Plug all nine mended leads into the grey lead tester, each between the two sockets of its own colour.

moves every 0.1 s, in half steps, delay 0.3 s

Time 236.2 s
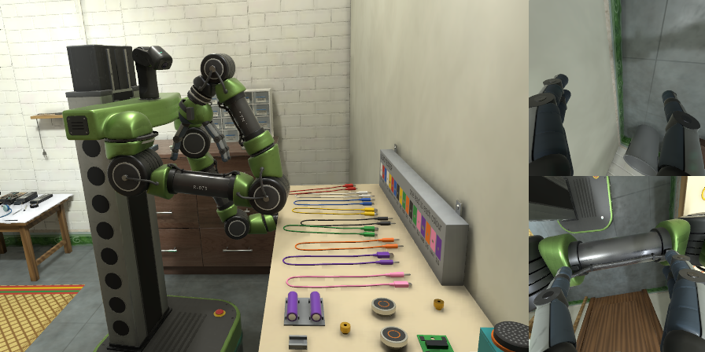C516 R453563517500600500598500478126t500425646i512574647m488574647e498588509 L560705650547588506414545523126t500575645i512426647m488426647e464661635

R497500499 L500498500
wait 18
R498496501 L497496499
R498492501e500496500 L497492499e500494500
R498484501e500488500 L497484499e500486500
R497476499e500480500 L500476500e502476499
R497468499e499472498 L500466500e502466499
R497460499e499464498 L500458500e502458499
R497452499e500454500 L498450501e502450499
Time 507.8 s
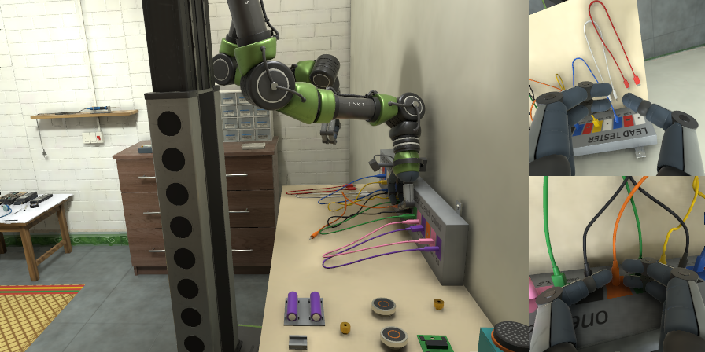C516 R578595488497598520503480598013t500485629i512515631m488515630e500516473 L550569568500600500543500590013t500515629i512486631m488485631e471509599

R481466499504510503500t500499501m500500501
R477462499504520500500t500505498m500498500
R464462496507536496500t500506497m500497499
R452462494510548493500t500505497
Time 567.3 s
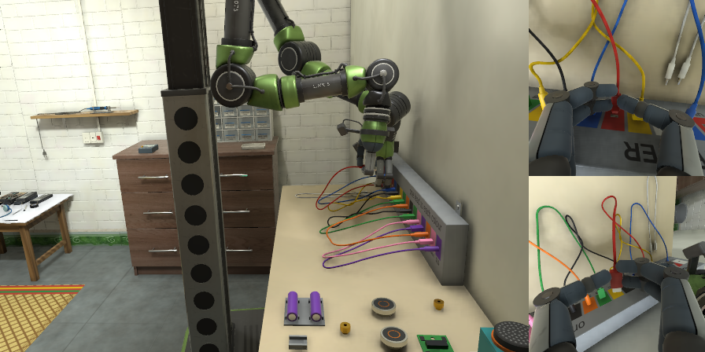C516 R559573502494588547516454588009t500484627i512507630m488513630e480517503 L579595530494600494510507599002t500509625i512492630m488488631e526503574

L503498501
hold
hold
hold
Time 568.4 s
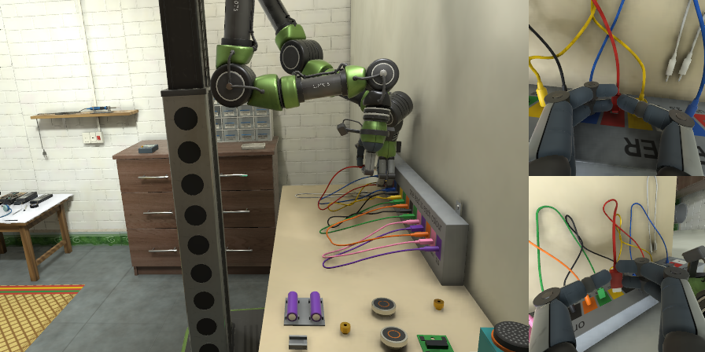C516 R559573502494588547516454588009t500484627i512507630m488513630e480517503 L580595530494600494510507599002t500509625i512492630m488488631e527502573

hold
hold
hold
L512498498498500496500
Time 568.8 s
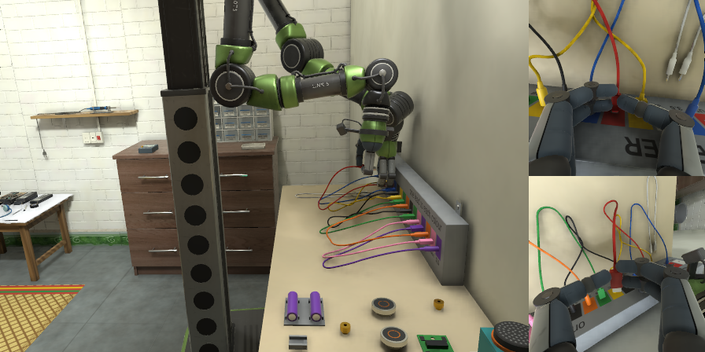C516 R559573502494588547516454588009t500484627i512507630m488513630e480517503 L580595530494600494510507599002t500509625i512492630m488488631e528502573

L517498498
L520498496499500494500
L527498495
L528498494
L531498495
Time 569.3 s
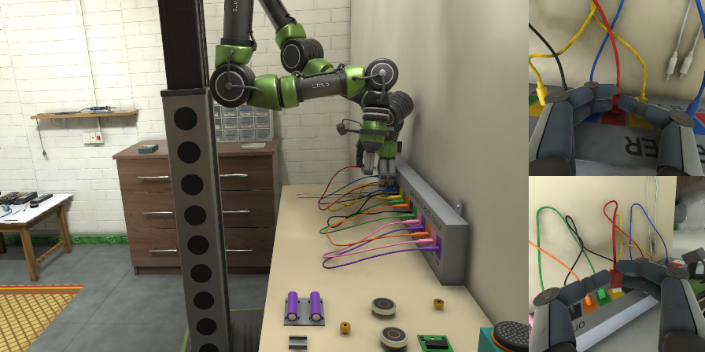C516 R559573502494588547516454588009t500484627i512507630m488513630e480517503 L580595530494600493510507599002t500509625i512492630m488488631e528502573

hold
L528498497
L526498498499498498500
hold
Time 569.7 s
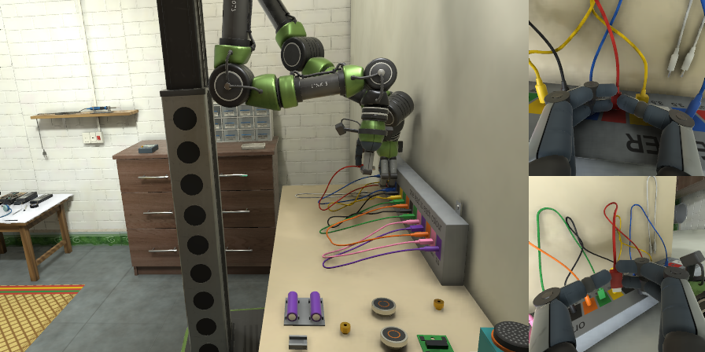C516 R558573502494588547515454588009t500484627i512507630m488513630e480517503 L581595530496600494511507599002t500509624i512492631m488488631e529501572

L520498499
L515498499
hold
hold
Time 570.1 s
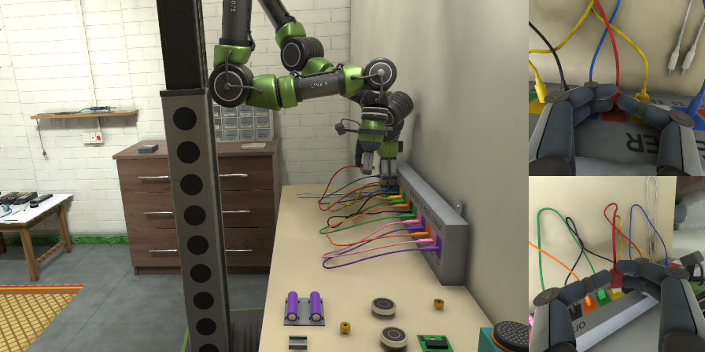C516 R558573502494588547515454588009t500484627i512507630m488513630e480517503 L582595530497600494511507599002t500509624i512492631m488488631e529501572

hold
hold
Lt500484489i500515488
Lt500489494i500511492m500514492
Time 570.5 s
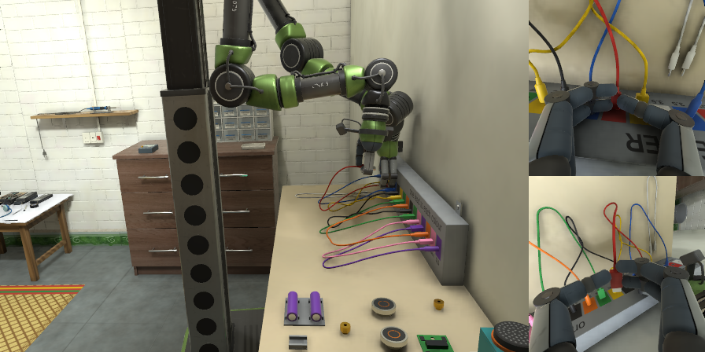C516 R559573502494588547515454588009t500484627i512507630m488513630e480517503 L582595530497600493511507599002t500509624i512492631m488488631e528501572

Lt500499501i500501497m500504497
Lt500507505i500494500m500497500
L515498499t500509505i500492500m500496500
Lt500510505i500492500m500496500
Lt500507503i500494501m500496500
Lt500506503i500498500
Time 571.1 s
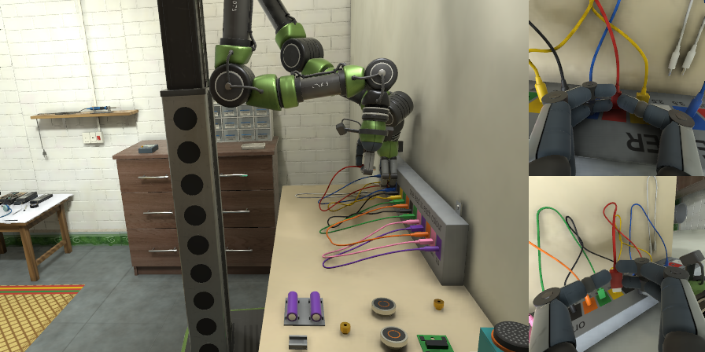C516 R559573502494588547515454588009t500484627i512507630m488513630e480517503 L582595530497600494511507599005t500511626i512489630m488487631e528501572

L511498499t500506503i500501500m500495501
L502496499t500507503
L494494501m500495501
L492490502t500507503
L488484504t500505503m500496501
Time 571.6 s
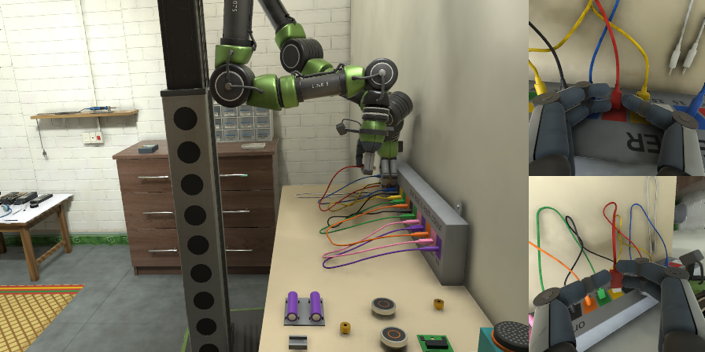C516 R559573502494588547516454588009t500484627i512507630m488513630e480517503 L582595530498600493512507599013t500515628i512483630m488486630e528502572

L487476505m500498501
L486468507
R497498506 L486466512498502501500t500498499m500501500
R499500512 L487466518497504499500t500496498m500503499
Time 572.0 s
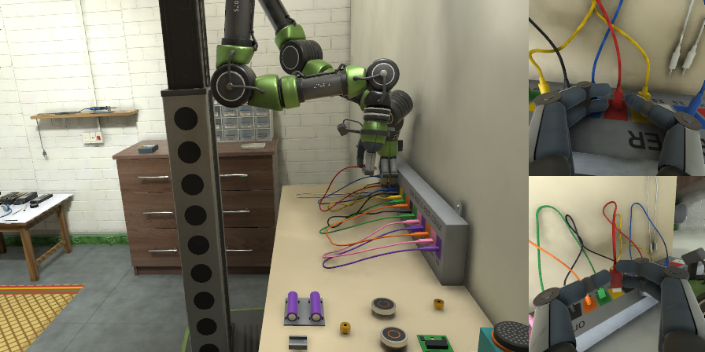C516 R559573501494588547516454588009t500484627i512507630m488513630e480517503 L582594529498600493511507599019t500520630i512484630m488482631e527503573

R505502518499498498500 L487464532495508498500t500496498
R510504527 L484458547494512497500
R513506543498498496500 L476454578493518495500
R520510559495496496500 L468454607493522495500m500501500
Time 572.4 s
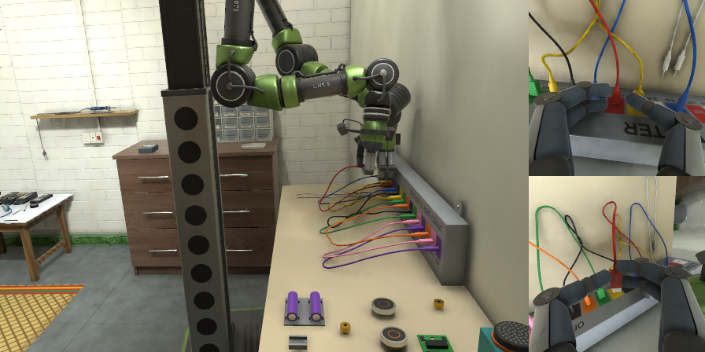C516 R559573502494588547516454588009t500484627i512507630m488513630e480517503 L580589530497600493511507599019t500520631i512484630m488482631e523506577

R526516584493494495500 L459458632494524494500
R532520603491494496500 L453464647496526493500
R537522621488494495500 L448468654499524494500
R541524632486494496500 L445472653501524493500
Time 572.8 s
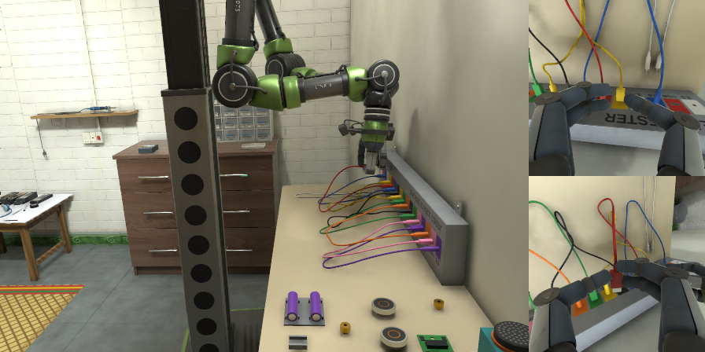C516 R562575509495589546513455589009t500484627i512507630m488513630e481517501 L576582542499599489521511597016t500517630i512484630m488484630e510515594

R540524644484492495500 L445472649503522494500
R537526652480494497500 L445474644506520494500
R532532655476494497500 L449474635509518495500
R525540650474496498500 L454476626510516497500
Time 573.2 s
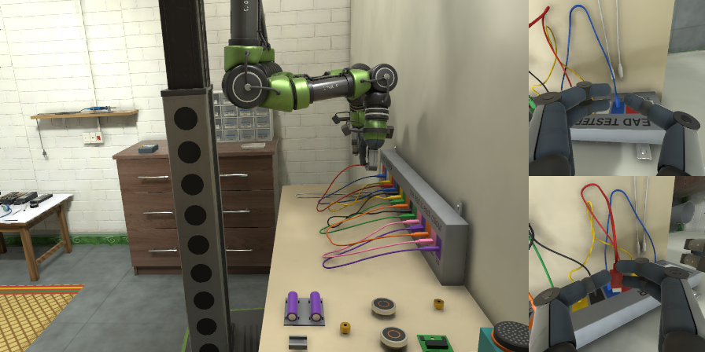C516 R567578524495591540510460591009t500484627i512507630m488513630e487518499 L570577563500599487532512594016t500517630i512484630m488484630e496518607

R516548634472498499500 L461480611512514498500
R511554612472500499500 L469484596511512499500
R508550584473500501500 L478488577512508501500
R507542560477500499500 L484490560510506502500
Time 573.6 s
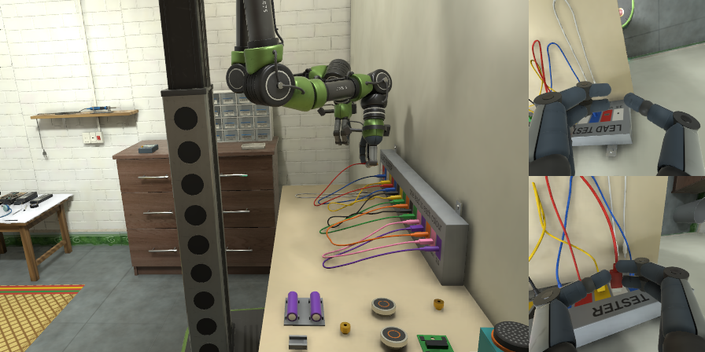C516 R573583548495596528506472596009t500484627i512507630m488513630e502518505 L562574585502600491542508590016t500517630i512484630m488484630e479517618

R506528537482500500500 L488494542507504501500
R507520521488500499500 L493496529
R510514511 L495498516504502500500
R511510503 L497498506
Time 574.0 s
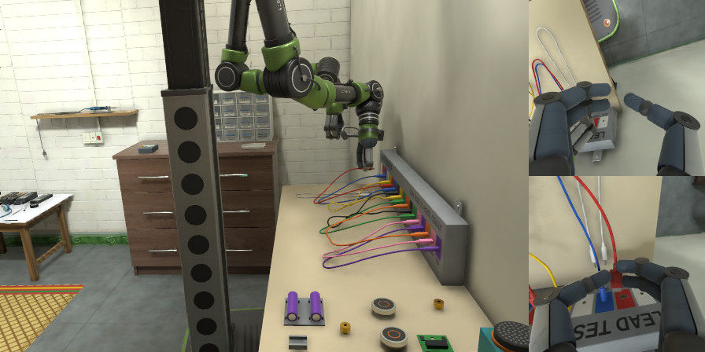C516 R574592563495599513506487599009t500484627i512507630m488513630e514515518 L558571598501600496547503588016t500517630i512484630m488484630e470515621

R512506501
R508504498
hold
R501502497
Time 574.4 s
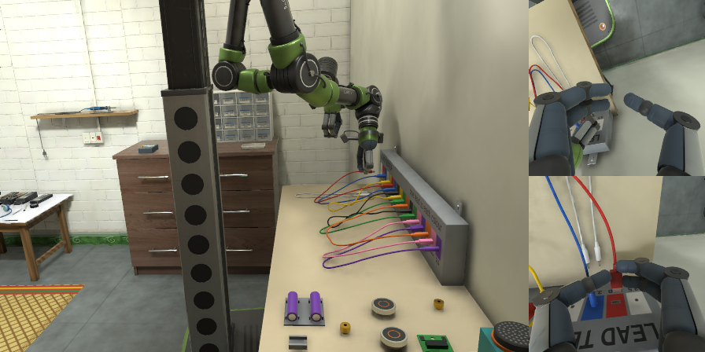C516 R576595566496600508506492600009t500484627i512507630m488513630e519513522 L557571602501600498548501588016t500517630i512484630m488484630e468515621

hold
hold
hold
hold
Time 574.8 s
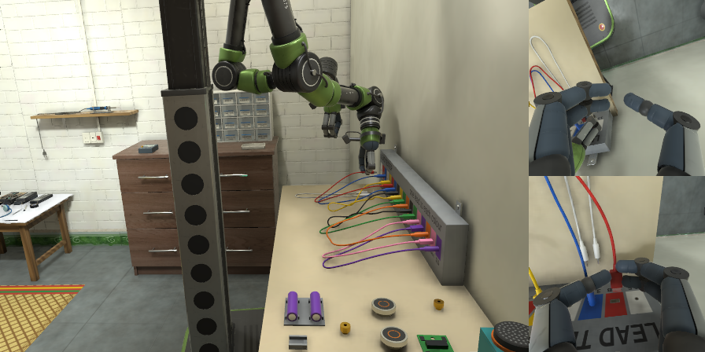C516 R577595566496600508506492600009t500484627i512507630m488513630e520512523 L557571602501600499548501588016t500517630i512484630m488484630e468515621

hold
R499498498 L499498498
R498498496 L498498496
hold
R498500496
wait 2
R505500497
R512500493
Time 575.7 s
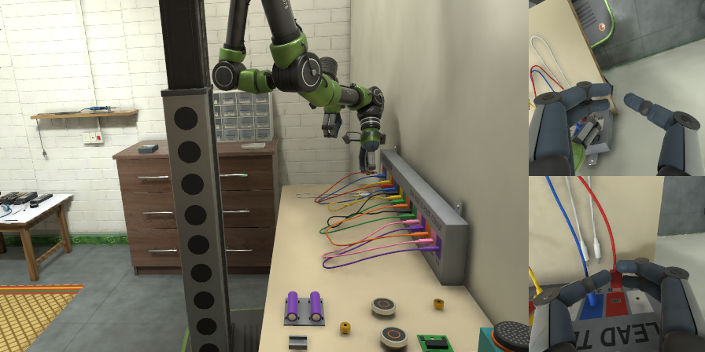C516 R577595565496600508506492599009t500484627i512507630m488513630e520512523 L557571602501600499548501587016t500517630i512484630m488484630e468515621

R518498491
R520498491
R520498494
R516500496
R512500496
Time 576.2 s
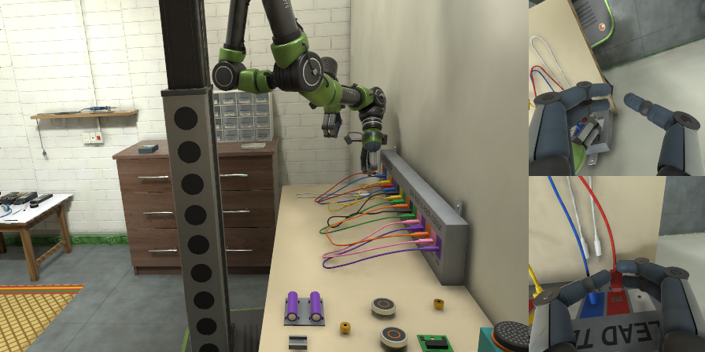C516 R579596564496600508506492600009t500484627i512507630m488513630e521512523 L557571602501600499548501588016t500517630i512484630m488484630e469515621

R508498498
hold
R502498499
hold
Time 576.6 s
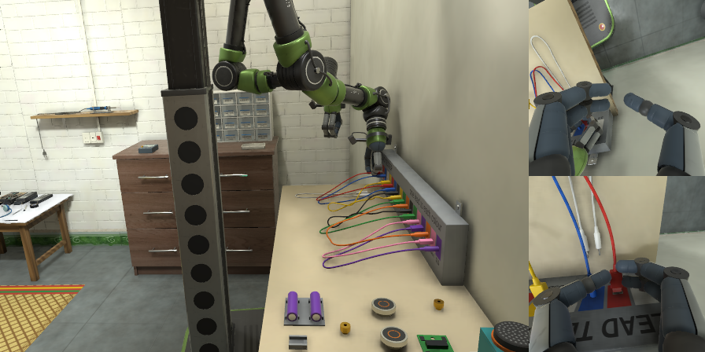C516 R582596564496600508506492599009t500484627i512507630m488513630e523511524 L557571602501600499548501588016t500517630i512484630m488484630e469515621

hold
R498498501t500506498i500495497m500495498
R496498502
R498498501
R503498501
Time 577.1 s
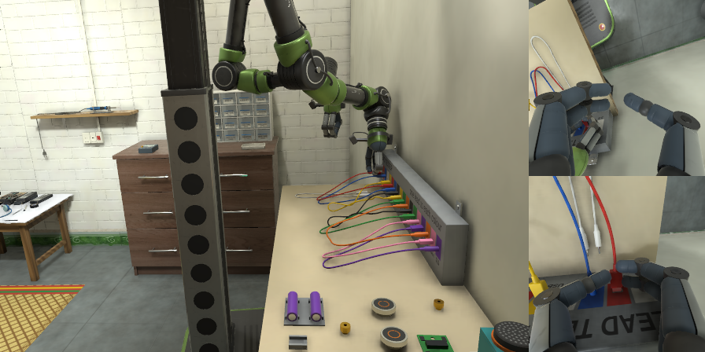C516 R582596564496600508506492599009t500484627i512507630m488513630e523511524 L557571602501600499548501588016t500517630i512484630m488484630e468515621

R511498499
R517498498
R517498498
hold
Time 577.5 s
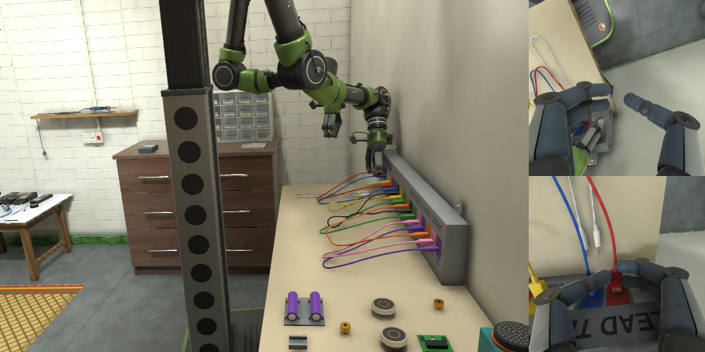C516 R582596564496600508506492599008t500485628i512508630m488512630e523511525 L557571602501600499548501588016t500517630i512484630m488484630e469515621

hold
hold
R510500497t500508496i500493496m500493496
R512500498t500512492i500489494m500489494
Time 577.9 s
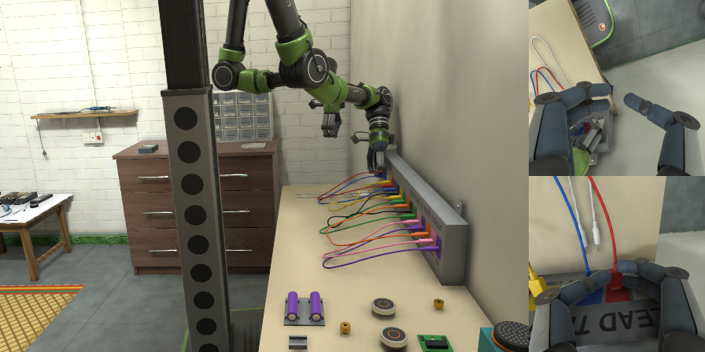C516 R583595564495600508506492600008t500485628i512508630m488512630e525510525 L557571602501600499548501588016t500517630i512484630m488484630e469515621

R515500499t500513492m500488494
R520500499i500488493
R524498499
R526498498
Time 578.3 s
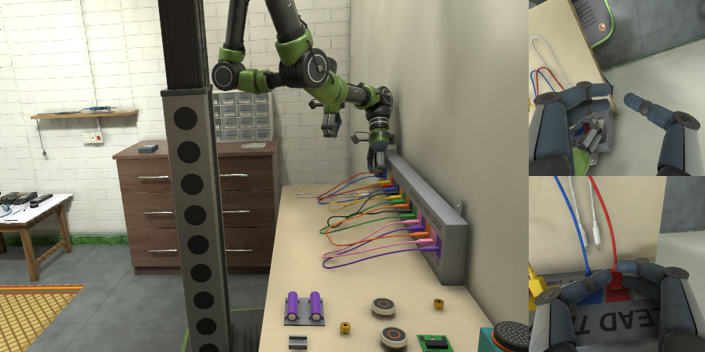C516 R584596564495600508506492600007t500486627i512507630m488512630e525510525 L557571602501600499548501588016t500517630i512484630m488484630e469515621

R527496499
R530496500
R529496498
hold
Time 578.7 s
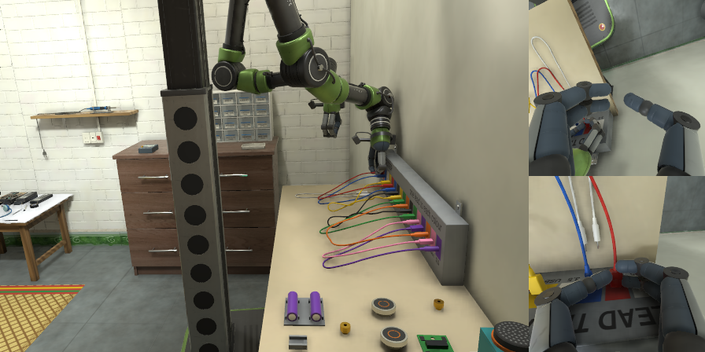C516 R585596564496600508505492600007t500486627i512507630m488512630e526510526 L556571602501600499548501588016t500517630i512484630m488484630e469515621

R528496497
R527498495
R523498497
R520498499
R518498500
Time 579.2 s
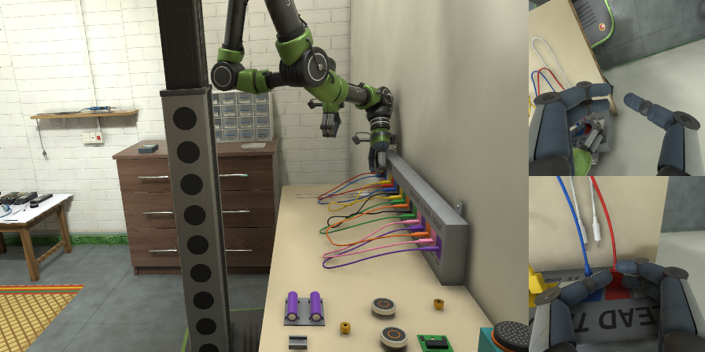C516 R585596564496600508504492600007t500486627i512507630m488512630e526509526 L556571602501600499548501588016t500517630i512484630m488484630e468515621

hold
hold
hold
hold
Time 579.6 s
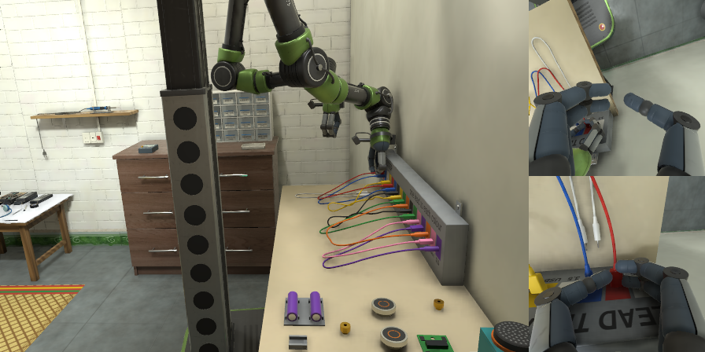C516 R585596564497600508505492600007t500486627i512507630m488512630e525510526 L556571602501600499548501588016t500517630i512484630m488484630e469515621

Rt500511493i500490494m500490494 Li500499500m500499500
Rt500505498i500498498m500496498
Rt500499501i500507500m500503499
Rt500496503i500510501m500505501
Rt500496503i500511501m500505501
Rt500495502i500510501
Rt500495502i500507500m500503500
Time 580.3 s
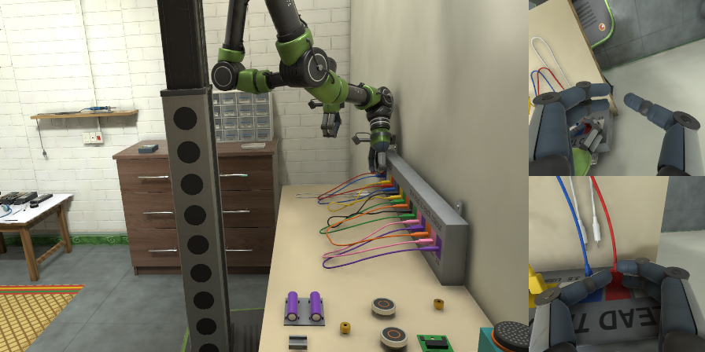C516 R585596564497600508505492600009t500485627i512509630m488514630e525510525 L556571602501600499548501588017t500517630i512484630m488484630e469515621

Ri500501500
R509496500i500498500
R498494501t500495502m500503500
R492492502m500503500
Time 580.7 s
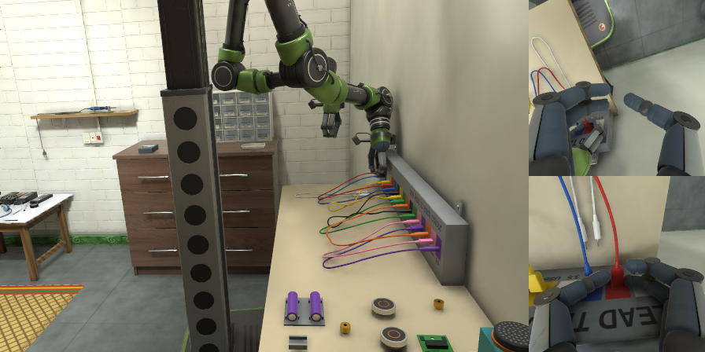C516 R585596564498600508504492600018t500483628i512520631m488516631e525510525 L556571602501600499548501588017t500517630i512483630m488484630e469515621

R489486501t500495502
R488478499t500497502
R487470500t500500501m500501501
R482464496501500502500t500503499 L493502495498494501500
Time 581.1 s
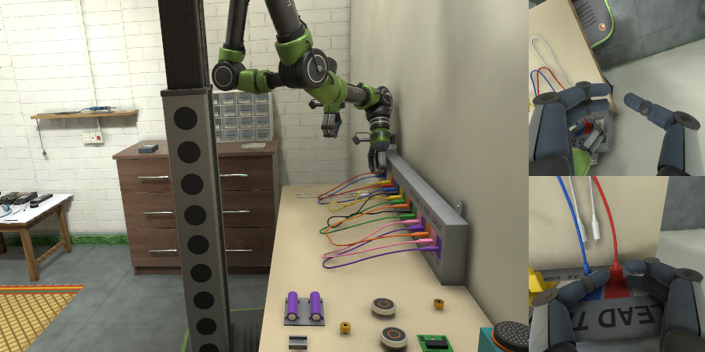C516 R585595564498600508504492600021t500480630i512518630m488518630e524510525 L557571602501600499548501588017t500517630i512483630m488483630e469515621

R480464488501498497500m500499500 L483506489496484500500
R476462472502492495500 L472514481492470502500
R470462452502488495500m500498499 L461522473488456504500
R463466427501486493500 L450530465484440504500
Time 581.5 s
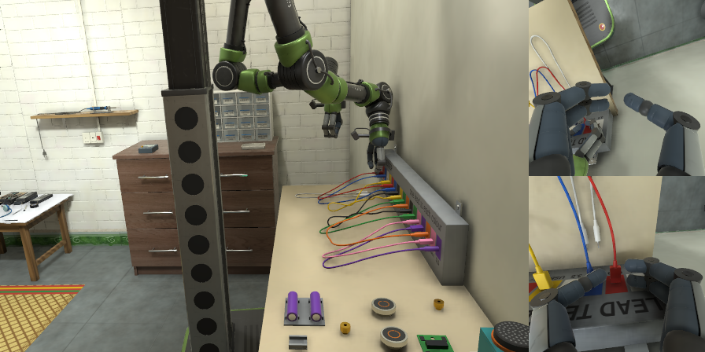C516 R584592564496600508506492600023t500479631i512518630m488520631e523511524 L557571602501600498548501588017t500517630i512483630m488483630e469515621

R456474399501486493500m500499500 L438534456480428504500
R450482379499488494500 L431538451476420501500
R447486365497490495500 L426538446477414499500
R445488362494494494500 L425536444478410498500
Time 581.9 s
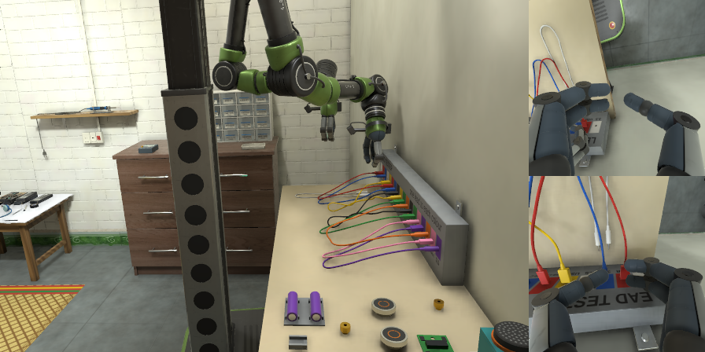C516 R580586558499600509500491600020t500481630i512518630m488518630e514515517 L552574598500600493529507595017t500517630i512483630m488483630e469515622

R445490362494498497500 L426532442481406499500
R445488366492502497500 L427526439484406499500
R445486371490504498500 L431520434488406499500
R446486372490506498500 L433516434495406503500
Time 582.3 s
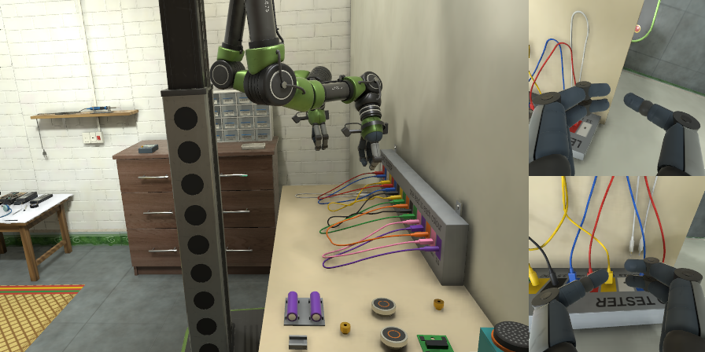C516 R572583539501600509494491599020t500481630i512518630m488518631e499518504 L541580590507598481485519597017t500517630i512483630m488483630e466513626

R445484375489506501500 L436514430498404505500
R445484375489508501500 L442518429502404512500
R444484373489508501500 L447528430505406518500
R446484377489510501500 L456536435508412523500
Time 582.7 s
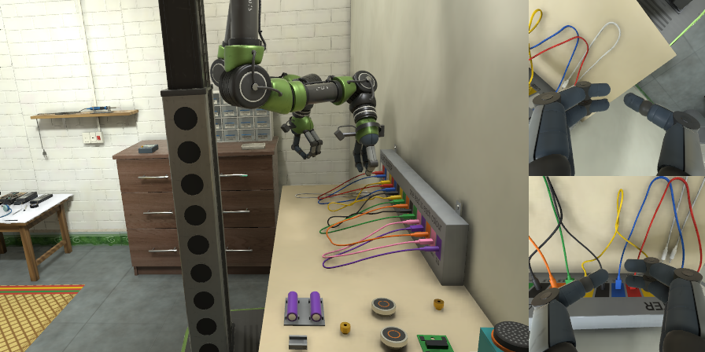C516 R564582518503600505495495600020t500481630i512518630m488518631e485517496 L531584579518596481441526576017t500517630i512483630m488483630e467513632

R448484385489508501500 L465542442508420528500
R453486398489508501500 L475542452506432528500
R460488412489506501500 L483538464505442527500
R470490430 L490532476502454521500
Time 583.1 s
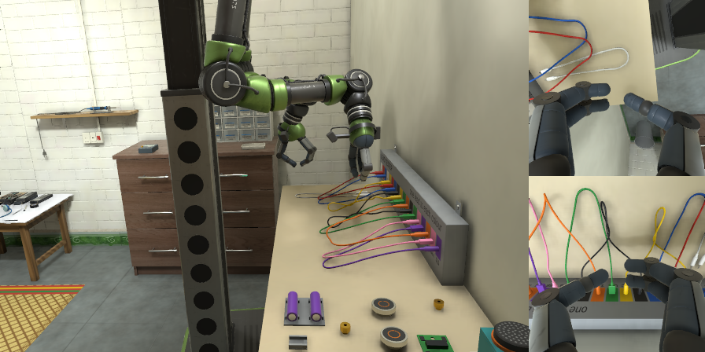C516 R556579498502600500500500600020t500481630i512518630m488518631e472515495 L523588569518598493410520538017t500517630i512483630m488483630e474514631

R476492447494504501500 L494524485500466518500
R484494465 L497518490499478512500
R490496481
L499506498
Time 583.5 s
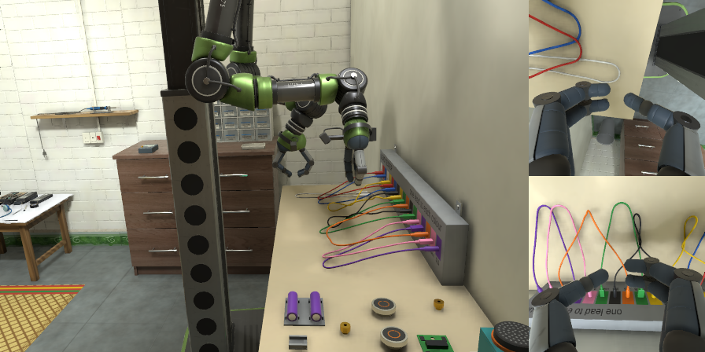C516 R550577483501600495503505600020t500481630i512518630m488518631e464513500 L519594563505600500400505506017t500517630i512483630m488483630e479516625

hold
hold
hold
hold
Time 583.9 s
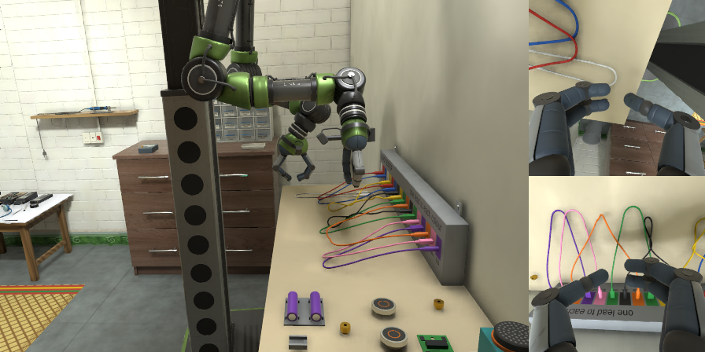C516 R548576478501600494504506600020t500481630i512518630m488518631e463512502 L519597562500600500400500496017t500517630i512483630m488483630e480517623

hold
R501500502 L499500503
hold
hold
R499500503
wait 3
L499508498500504500500
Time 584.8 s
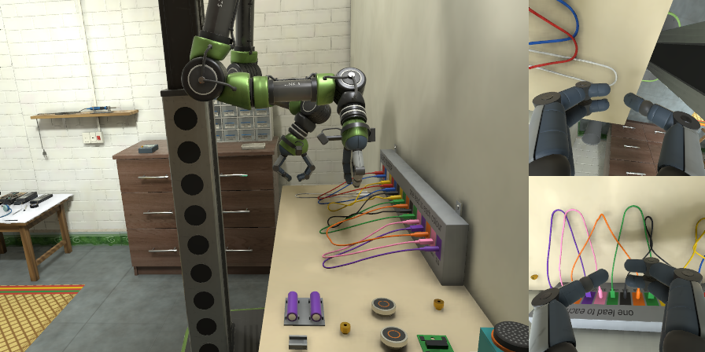C516 R548577478501600493505507600020t500481630i512518630m488518631e463512502 L519597562500600500400500496017t500517630i512483630m488483630e480517623

L501516497500508500500
L503528496500512500500
L504536495500512500500
L504544498500510500500
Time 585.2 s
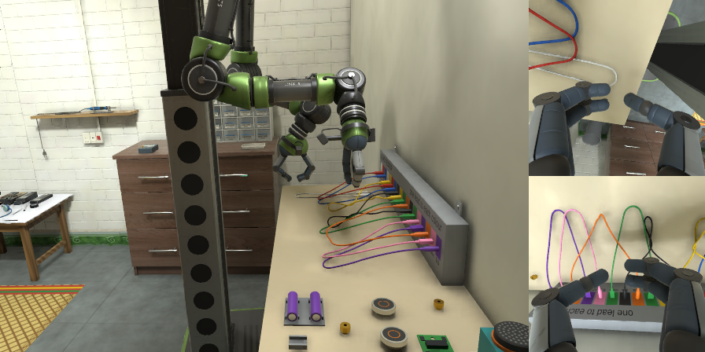C516 R548577478501600493505507600020t500481630i512518630m488518631e463512502 L519597562500600500400500497017t500517630i512483630m488483630e480517623

L502548499500508500500
L502546499
L500540500
L498532501
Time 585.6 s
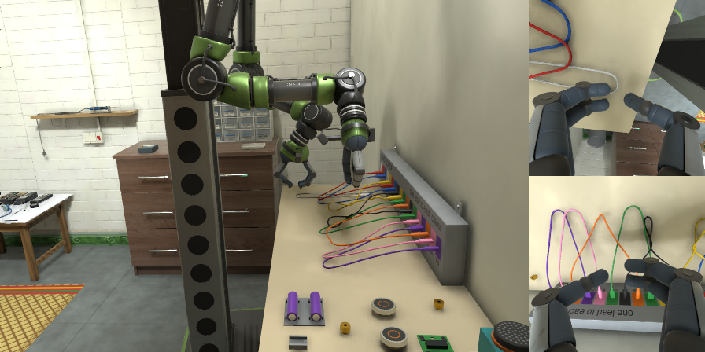C516 R548577478501600493505506600020t500481630i512518630m488518631e463512502 L520604561500600500400500503017t500517630i512483630m488483630e483517620

L498524501
L500516500
hold
R500500500 Lt500501501
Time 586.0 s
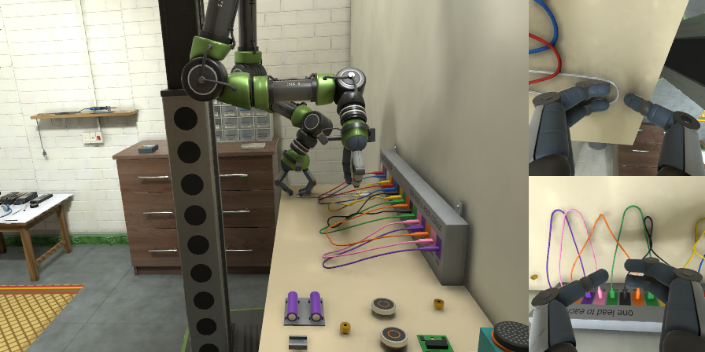C516 R548577478501600493505507600020t500481630i512518630m488518631e463512502 L520609561500600500400500504017t500517630i512483630m488483630e485518618

hold
Lm500500501
Lt500501502
Lt500498502i500504500m500503501
L500506500t500497502m500504501
Lt500497501i500505500m500505500
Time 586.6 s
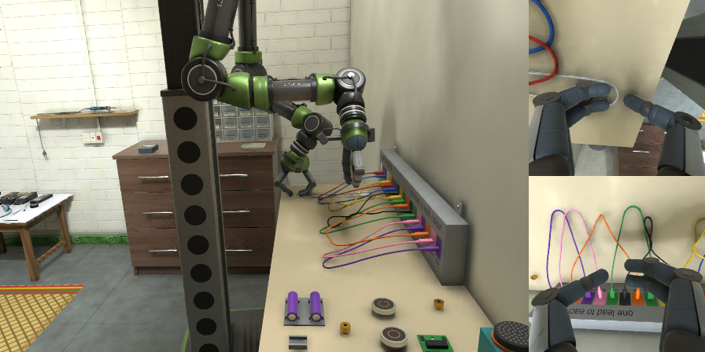C516 R548577478501600493505507600020t500481630i512518630m488518631e463512502 L520610561499600500400499505016t500517628i512484630m488484630e485518618

Lt500496501i500505500m500505500
Li500505500m500505500
Lt500497501i500505500m500505500
Lt500497501i500505500m500505500
